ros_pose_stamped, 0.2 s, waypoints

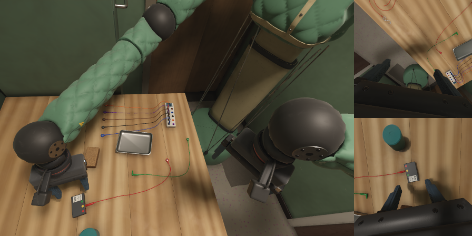R 1017 -56 64, 10 23 -97, 92 -40 0, 60. L 714 225 254, 0 0 -100, 0 -100 0, 110. Camera 960 162 636, -51 -29 -81, -69 69 19
right_pose: {position: {x: 1.0172, y: -0.0556, z: 0.0636}, orientation: {x: -0.830, y: -0.543, z: -0.108, w: 0.070}}
right_gripper: {position: 0.0599}
left_pose: {position: {x: 0.7144, y: 0.2248, z: 0.2543}, orientation: {x: -1.000, y: 0.000, z: 0.001, w: 0.000}}
left_gripper: {position: 0.1100}

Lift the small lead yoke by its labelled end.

right_pose: {position: {x: 1.0215, y: -0.0457, z: 0.0196}, orientation: {x: -0.830, y: -0.543, z: -0.108, w: 0.069}}
left_pose: {position: {x: 0.7150, y: 0.2250, z: 0.2537}, orientation: {x: -1.000, y: 0.000, z: 0.001, w: 0.000}}
